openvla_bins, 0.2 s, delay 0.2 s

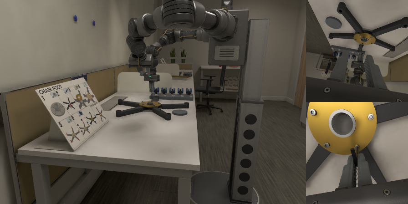R -10 -86 1637, -1 97 24, -87 -12 48, 5. L -41 -149 1137, 17 52 83, -97 -5 23, 30. Base. Camera 429, 0 -97 -24

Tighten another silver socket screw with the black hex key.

128 128 129 128 212 148 0 128 128 128 128 128 128 69 128 128 128
